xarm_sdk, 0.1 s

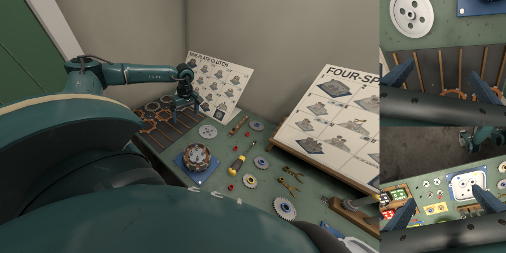R 190 -453 352, 0 0 -100, 0 100 0, 110. L 410 395 87, 0 0 -100, -96 29 0, 107. Base. Head 44 46. Camera 87 56 500, 50 48 -72, 69 -72 0
right.set_servo_cartesian([190.4, -453.0, 351.6, -180.0, 0.0, -180.0])
right.set_gripper_position(850)
left.set_servo_cartesian([410.0, 394.9, 86.6, 179.8, -0.2, -106.7])
left.set_gripper_position(828)
base.move(0.0, 0.0, 0.0)
head.move(44.0, 46.2)

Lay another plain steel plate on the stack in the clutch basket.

right.set_servo_cartesian([190.6, -452.9, 351.6, -179.9, 0.0, -180.0])
left.set_servo_cartesian([437.7, 439.7, 75.6, 179.8, -0.2, -103.2])
